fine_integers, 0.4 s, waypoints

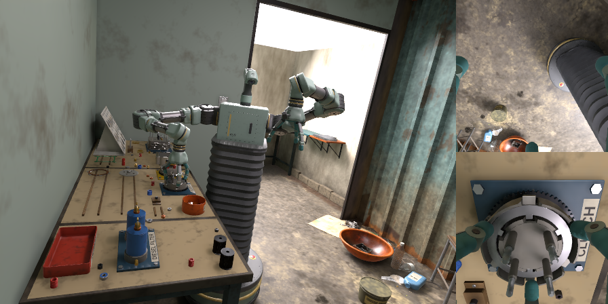R 377 -275 55, 0 1 -100, 9 100 1, 93, tips 0 -55 146, 47 27 147, -47 27 146. L 495 216 343, 0 0 -100, 0 -100 0, 142, tips 0 82 147, 71 -41 147, -71 -41 147. Base. Camera 1654 51 550, -97 -7 -24, -10 99 13
37724,-27464,5472,1398,31379,114,9268,0,-5465,14645,4747,2678,14665,-4683,2661,14644,49530,21574,34304,-31405,1,27,14210,0,8201,14657,7109,-4105,14653,-7109,-4105,14653,0,0,0

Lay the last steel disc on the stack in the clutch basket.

37736,-27472,10524,1409,31373,131,7761,0,-5011,14648,4159,2447,14668,-4164,2404,14644,49537,21600,34293,-31407,2,49,14210,0,8202,14656,7110,-4106,14652,-7110,-4105,14652,6,5,1
